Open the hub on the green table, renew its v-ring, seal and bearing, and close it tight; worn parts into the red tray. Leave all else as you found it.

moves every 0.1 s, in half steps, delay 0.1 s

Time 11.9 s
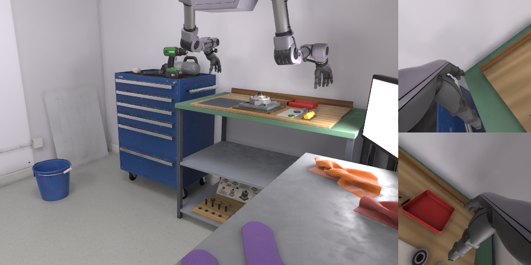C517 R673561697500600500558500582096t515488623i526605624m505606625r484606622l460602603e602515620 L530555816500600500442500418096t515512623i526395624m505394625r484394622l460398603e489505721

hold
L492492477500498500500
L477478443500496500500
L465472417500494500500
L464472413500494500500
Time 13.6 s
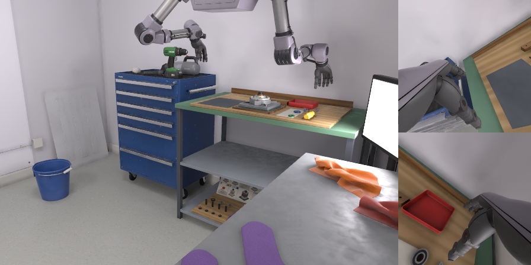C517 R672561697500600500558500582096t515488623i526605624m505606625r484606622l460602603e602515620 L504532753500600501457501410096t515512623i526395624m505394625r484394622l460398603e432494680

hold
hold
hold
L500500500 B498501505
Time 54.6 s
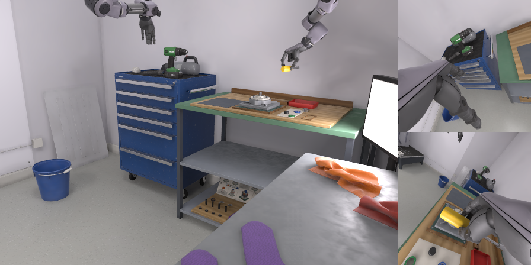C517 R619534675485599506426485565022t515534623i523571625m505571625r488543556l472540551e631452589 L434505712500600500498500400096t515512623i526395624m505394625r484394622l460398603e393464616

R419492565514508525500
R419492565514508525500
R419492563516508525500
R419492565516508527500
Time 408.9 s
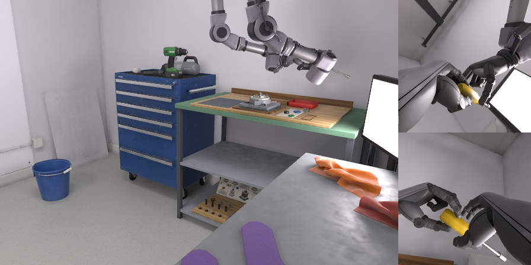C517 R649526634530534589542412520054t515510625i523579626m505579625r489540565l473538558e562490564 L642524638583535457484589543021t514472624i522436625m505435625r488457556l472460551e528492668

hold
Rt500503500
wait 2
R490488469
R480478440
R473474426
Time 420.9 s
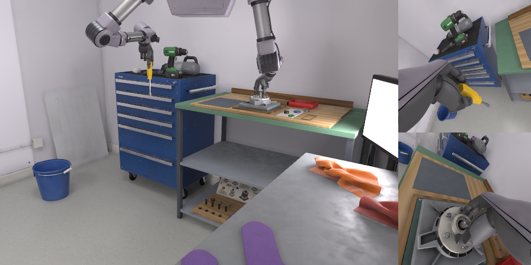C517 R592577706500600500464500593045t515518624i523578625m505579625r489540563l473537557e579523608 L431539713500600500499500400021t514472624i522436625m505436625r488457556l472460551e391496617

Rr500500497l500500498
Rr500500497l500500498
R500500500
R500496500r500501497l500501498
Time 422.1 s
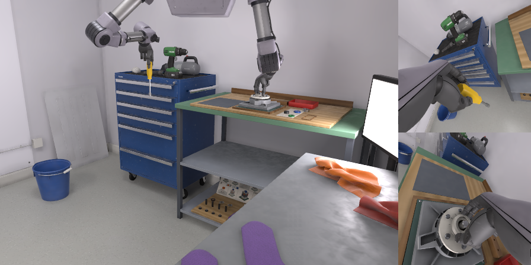C517 R592574706500600500464500593045t514519624i523578625m505579625r488542556l472539551e580523607 L431538713500600500499500400021t514472624i522436625m505436625r488457556l472460551e391496617

hold
R502494502500500500500
R502500502
R502504504
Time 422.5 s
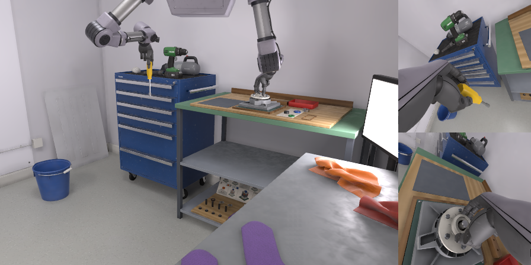C517 R592574706500600500464500593045t515518625i523578625m505578625r488543556l472540551e580523607 L431538713500600500499500400021t514472624i522436625m505436625r488457556l472460551e391496617

R502504504
R500506502
R500506500
R500506500
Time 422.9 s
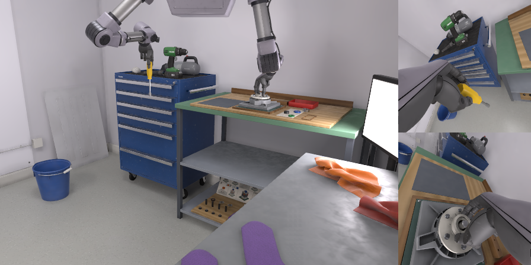C517 R592575706500600500464500593045t515518625i523578625m505578625r488543556l472540551e580523608 L431538713500600500499500400021t514472624i522436625m505436625r488457556l472460551e391496617

R500506500
R500506502
R502504502
hold
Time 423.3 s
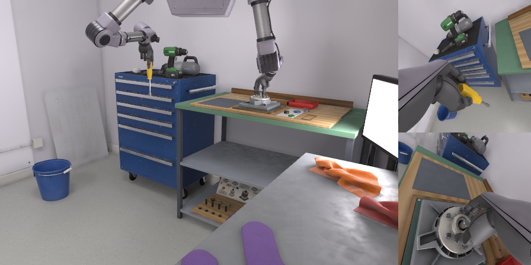C517 R592577706500600500464500593045t515518625i523578625m505578625r488543556l472540551e580523608 L431539713500600500499500400021t514472624i522436625m505436625r488457556l472460551e391496617

R500502500
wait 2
Rt501522495i499489498m500489497
Rt500499500i500499500m500499500
Ri500501500m500501500
hold
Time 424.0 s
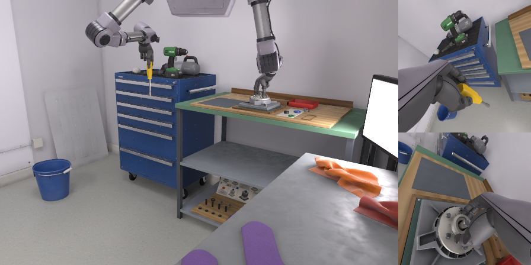C517 R592577707500600500464500593048t515516625i523578625m505579625r488543556l472540551e579523608 L431538713500600500499500400021t514472624i522436625m505436625r488457556l472460551e391496617

Rt500501500i500501500m500501500
R500502500t500500499i500501500m500501500
Rt500496500i500505500m500505500
Rt500491500i501507500m500508500r500498505l500499504
Rm500509500r500499505
Rm500507500r500499505l500499505
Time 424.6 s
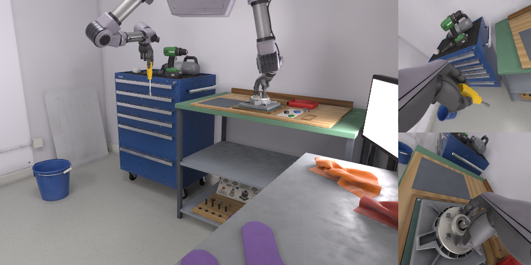C517 R592577707500600500464500593057t515512624i524584625m505584625r488542557l472540552e580523608 L431538713500600500499500400021t514472624i522436625m505436625r488457556l472460551e391496617

R500494500t500499500i500498500m500501500r500499506l500499506
R500480500t500505500m500498500
R500466500t501521498i499491500m500490499r500500501l500499501
R500462500t502535494i499484499m500483498r500500497l500500497
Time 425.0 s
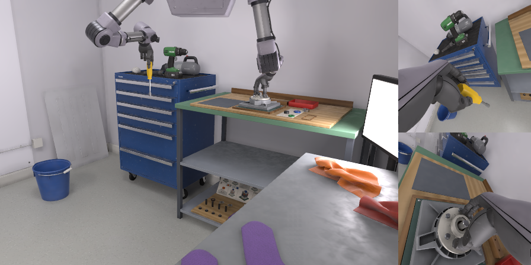C517 R592575707500600500464500593063t515508624i524585625m505588625r489540565l473538559e580523608 L431538713500600500499500400021t514472624i522436625m505436625r488457556l472460551e391496617

R507468507t503534491i499481497m500481496
R521480516t499483502i501506500m500504501r500500502l500500502
R532488525 Lt506462483i498523490
R538494527r500500503
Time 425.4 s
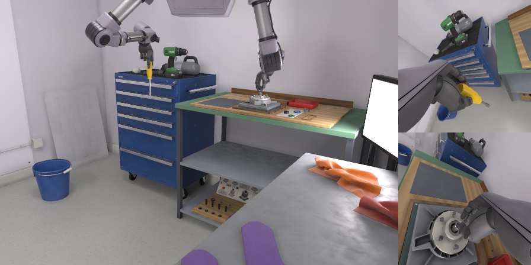C517 R594569708500600500464500593018t517538620i523570624m505572623r489540563l473538557e584522609 L431538713500600500499500400021t514472624i522436625m505436625r488457556l472460551e391496617

R538496529
R538496529
R538494529
R540494529
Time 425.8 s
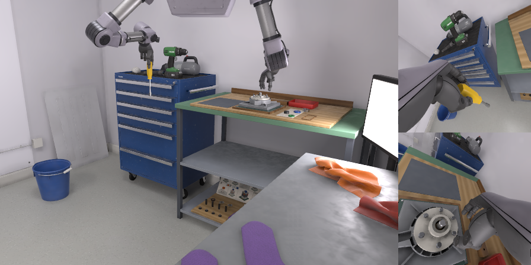C517 R602567714500600500464500593057t515511625i524582625m505583625r489540566l473538560e590521615 L431538713500600500499500400021t515472624i522437625m505436625r488457556l472460551e391496617

R530496523
R515500511
hold
hold
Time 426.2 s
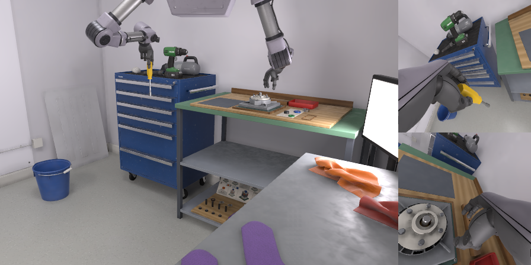C517 R609567719500600500464500593057t515510625i524582625m505583625r489540566l473538560e595519620 L431538713500600500499500400021t515472624i522437625m505436625r488457556l472460551e391496617

hold
hold
R517496467500526500500
R532492434500554500500
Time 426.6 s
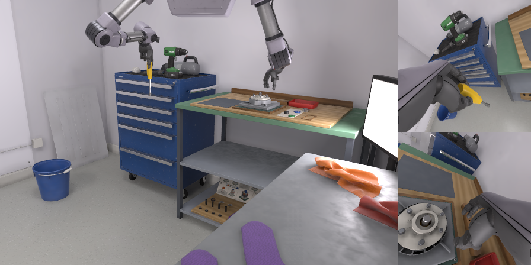C517 R609567718500600500466500594057t515510625i524583625m505583625r489540566l473538560e595519620 L431538713500600500499500400021t515472624i522437625m505436625r488457556l472460551e391496617

R537492419500564500500
R537490421500566500500
R536490427500564500500 L500498502
R534490429500560500500
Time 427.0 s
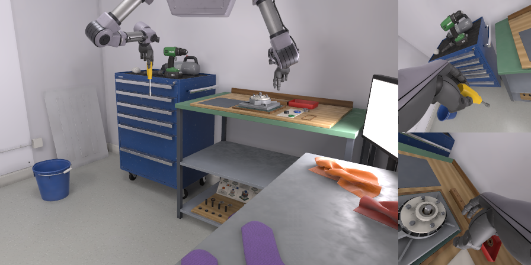C517 R617564702499600500513500599057t515510625i524583625m505583625r489540566l473538560e597516601 L431538713500600500499500400021t515472624i522437625m505436625r488457556l472460551e391496617

R520494455500538498500
R507498483500516498500
hold
hold
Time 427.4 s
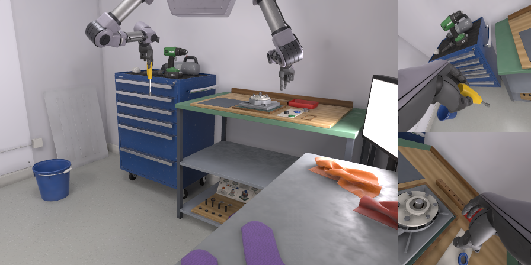C517 R620563694500600500535500594057t515510625i524583625m505583625r489540566l473538560e597513590 L431538713500600500499500400021t515472624i522437625m505436625r488457556l472460551e391496617

hold
hold
R500496500 L500496500
R500486500e502486500 L500486500e500486500
R500474500e500470500 L500472500e502474498
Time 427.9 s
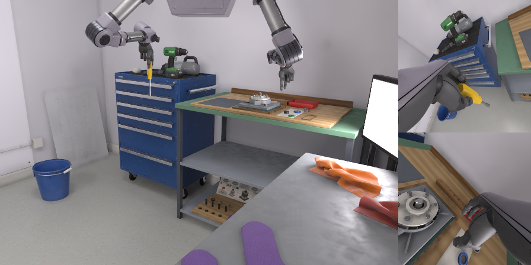C517 R620563694500600500535500594057t515510625i524583625m505583625r489540566l473538560e598513590 L431538713500600500499500400021t515472624i522437625m505436625r488457556l472460551e391496617

R502460500e500460500 L500460500e500460500
R500450500e506454500 L500450500e487446507
R500446500e508454499 L500446500e481440508
R500454500e504458500 L500454500e490450505
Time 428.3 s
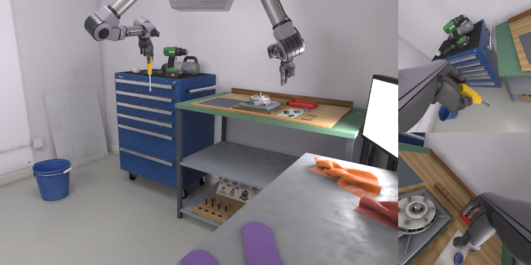C517 R620555694500600500535500594057t515510625i524583625m505583625r489540566l473538560e598505590 L431530713500600500499500400021t515472624i522437625m505436625r488457556l472460551e389488617

R500462500e498460500 L500460500e500460500
R500464500e496462502 L500462500e504464498
R500460500e498460502 L500460500e502460498
R500458500e500458500 L500458500e498458500
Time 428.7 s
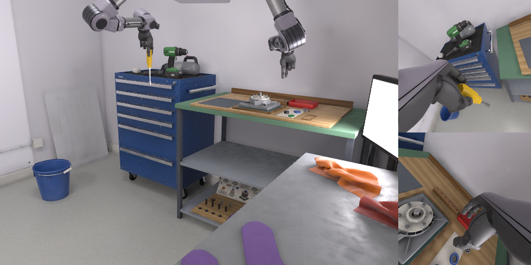C517 R620546694500600500535500594057t515510625i524583625m505583625r489540566l473538560e599496590 L431521713500600500499500400021t515472624i522437625m505436625r488457556l472460551e389478618

R500458500e500458500 L500458500e498456502
R500458500e500458500 L500458500e500458500
R500460500e500460500 L500460500e500460500
R500462500e498462502 L500462500e502462498
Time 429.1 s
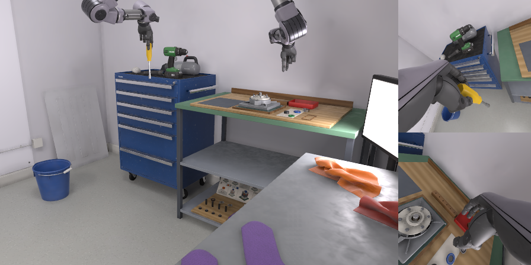C517 R620537694500600500535500594057t515510625i524583625m505583625r489540566l473538560e599487590 L431512713500600500499500400021t515472624i522437625m505436625r488457556l472460551e388469618

R498470500e492464503 L500468502e515474493
R500484500e490476503 L500482500e521488490
L500494500
R500500500
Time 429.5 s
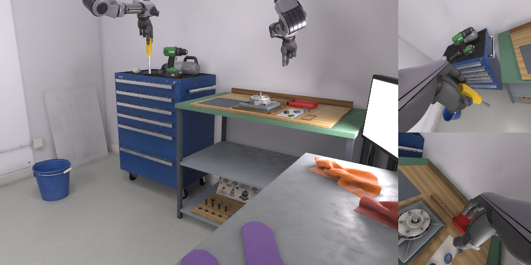C517 R620530694500600500535500594057t515510625i524583625m505583625r489540566l473538560e597480590 L431505713500600500499500400021t515472624i522437625m505436625r488457556l472460551e391463617

hold
hold
hold
B500500498
B499499492
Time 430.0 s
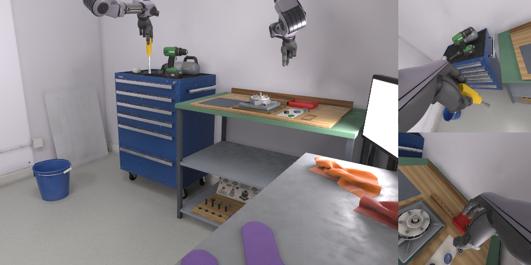C517 R620531694500600500535500594057t515510625i524583625m505583625r489540566l473538560e597480590 L431505713500600500499500400021t515472624i522437625m505436625r488457556l472460551e391464617

B497498483
B496496474
B495495466
B494495459
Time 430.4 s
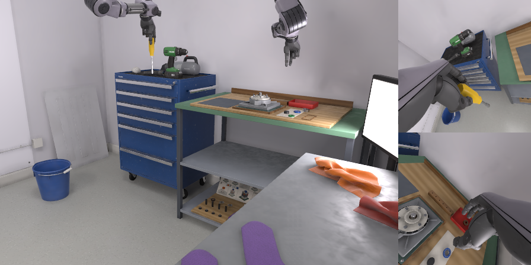C517 R624531687500600500539500592057t515510625i524583625m505583625r489540566l473538560e597480585 L436505715500600500495500400021t515472624i522437625m505436625r488457556l472460551e392463621

B493494452
B492493446
B491492439
B490492432
